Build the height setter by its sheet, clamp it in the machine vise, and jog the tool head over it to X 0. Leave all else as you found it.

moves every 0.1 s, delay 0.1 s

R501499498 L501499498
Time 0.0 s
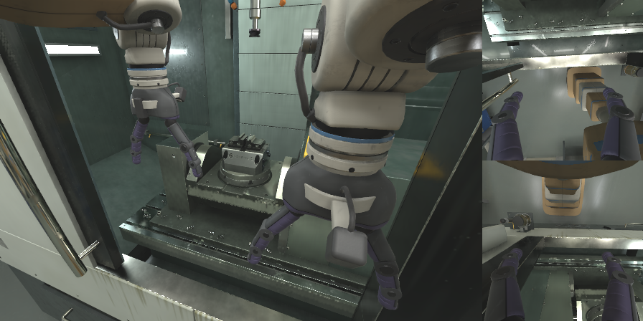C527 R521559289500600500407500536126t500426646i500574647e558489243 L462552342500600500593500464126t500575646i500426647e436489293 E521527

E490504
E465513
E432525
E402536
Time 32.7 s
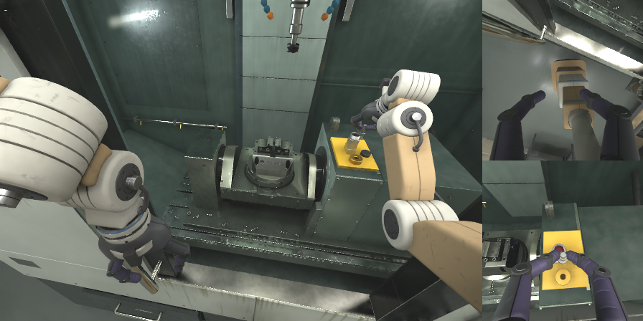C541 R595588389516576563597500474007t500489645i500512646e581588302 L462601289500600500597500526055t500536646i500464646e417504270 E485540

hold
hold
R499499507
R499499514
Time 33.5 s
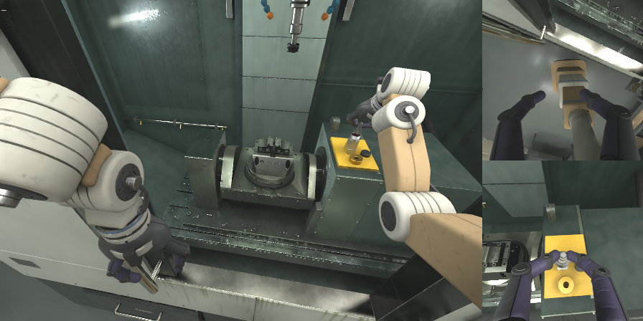C541 R595590395516577562597500474007t500489645i500512646e580585305 L462601289500600500597500526055t500536646i500464646e417504270 E485540

R499504498
R499505498
R499506498
R499507498
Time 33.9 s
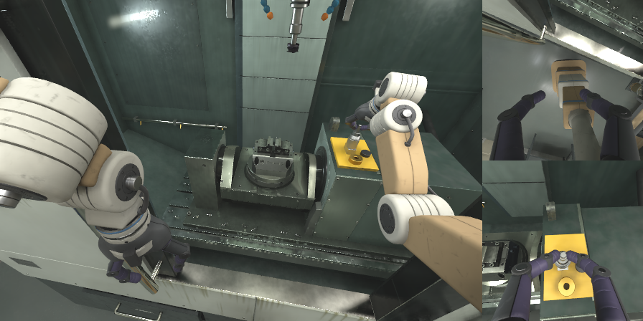C541 R595593396516577562597501474007t500489645i500512646e579586304 L462601289500600500597500526055t500536646i500464646e417504270 E485540

hold
R499500498
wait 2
Rt500508497i500488495
R500498498t500499500i500499500
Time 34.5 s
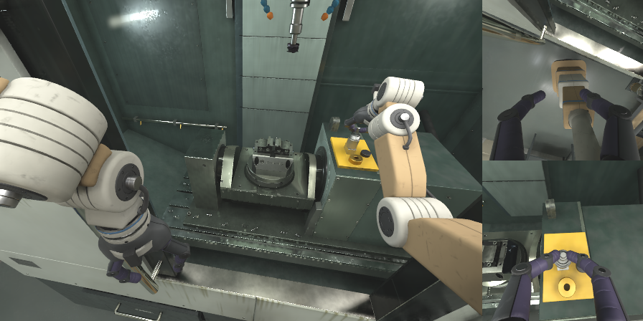C541 R595594396516577562597500474007t500488646i500512646e579587303 L462601289500600500597500526055t500536646i500464646e417504270 E485540

Rt500498500i500502500
R499498498t500496500i500504500
Rt500490500i500510500
Rt500477500i500522500
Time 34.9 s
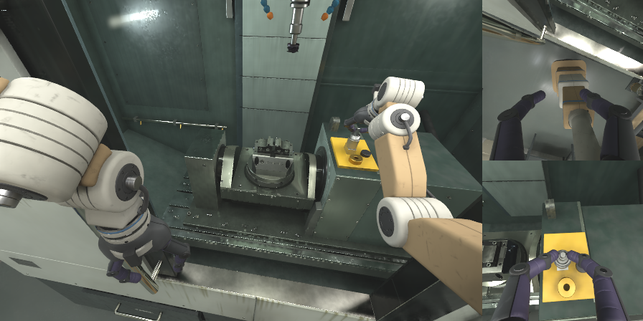C541 R595594396516577562597501474016t500483646i500517647e579587303 L462601289500600500597500526055t500536646i500464646e417504270 E485540

Rt500481500i500518500
Rt500488500
Rt500497500
hold
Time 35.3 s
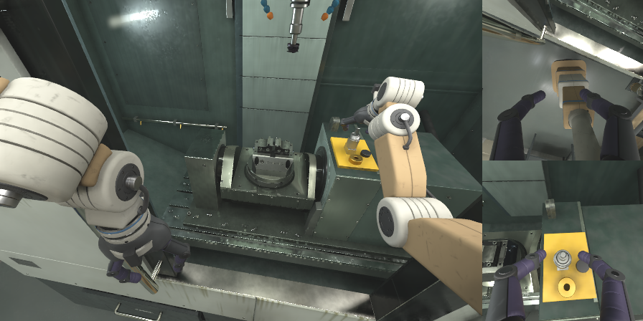C541 R595594396516577562597501474053t500465646i500534647e579587303 L462601289500600500597500526055t500536646i500464646e417504270 E485540

R499501492501499499500
R498506481502496499500
R498513469504493499500
R498518458505490499500
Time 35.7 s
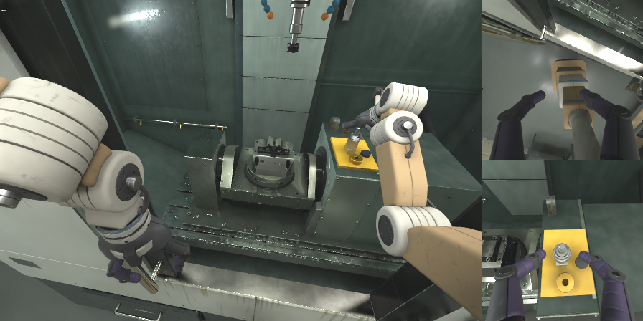C541 R594597389514575565598500479053t500465646i500534647e578594298 L462601289500600500597500526055t500536646i500464646e417504270 E485540

R498519457505490499500
R499515467503492499500
R499510479502495499500
R499504490
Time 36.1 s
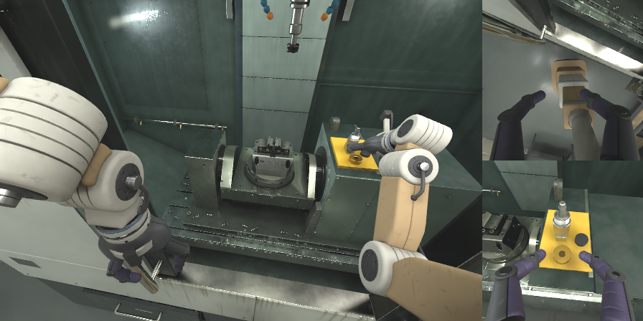C541 R594603376506570571600500491053t500465646i500534647e568604287 L462601289500600500597500526055t500536646i500464646e417504270 E485540

hold
hold
hold
R499504502
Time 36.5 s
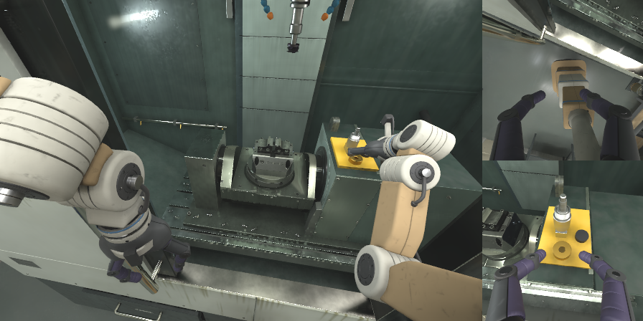C541 R594604376506570571600500491053t500465646i500534647e567604286 L462601289500600500597500526055t500536646i500464646e417504270 E485540

R499511507
R500515509
R500515509
R500512507500500500500
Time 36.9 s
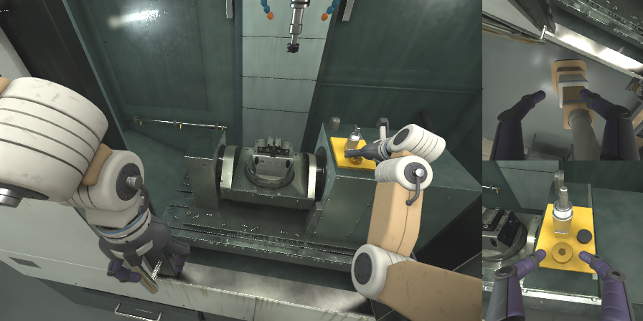C541 R594610380506571570600500491053t500465646i500534647e565604287 L462601289500600500597500526055t500536646i500464646e417504270 E485540

R500508505
R500503501
hold
hold
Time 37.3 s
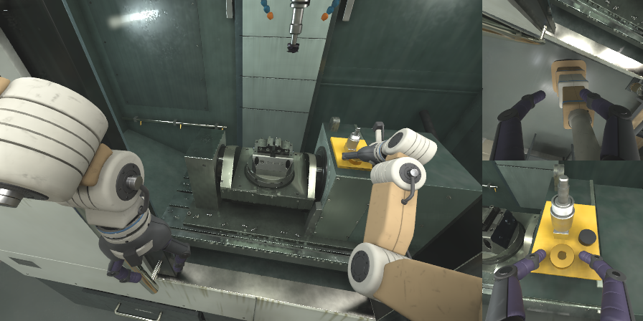C541 R595612381506571570600500491053t500465646i500534647e564604287 L462601289500600500597500526055t500536646i500464646e417504270 E485540

hold
Rt500505500i500495500
hold
Rt500505500i500495500
Rt500505500i500495500
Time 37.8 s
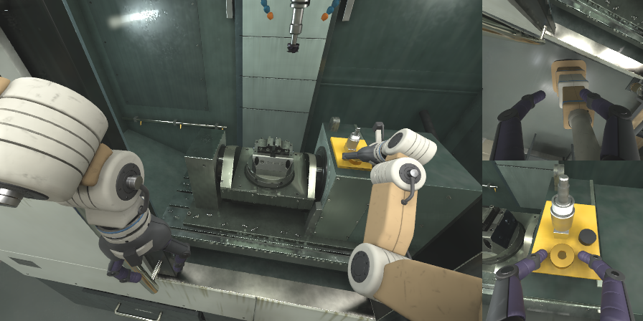C541 R595612381506571570600500491044t500469646i500530647e564604287 L462601289500600500597500526055t500536646i500464646e417504270 E485540

Rt500505500i500495500
Rt500505500i500495500
Rt500501500i500495500
Rt500501500i500499500
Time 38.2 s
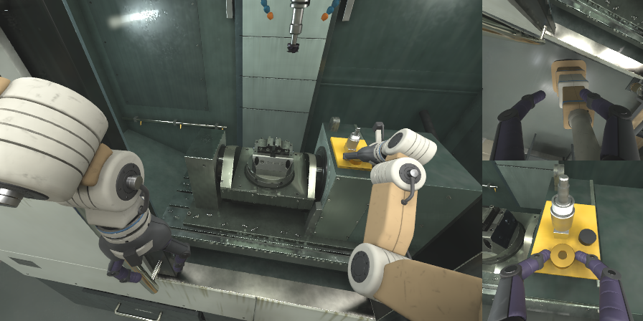C541 R595612381506571570600500491036t500473646i500526647e564604287 L462601289500600500597500526055t500536646i500464646e417504270 E485540

Rt500507498i500490497
Rt500514496i500481494
R499497499t500518494i500476491
R499488498
R499477498t500517494i500476491
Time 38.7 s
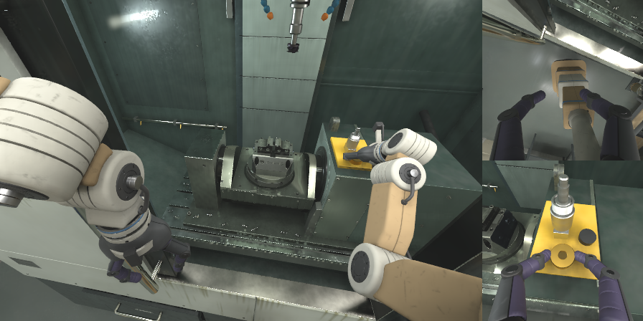C541 R595611381506571570600500491033t500475646i500525646e565604287 L462601289500600500597500526055t500536646i500464646e417504270 E485540

R499465499
R499458500
R500455501
R500457502
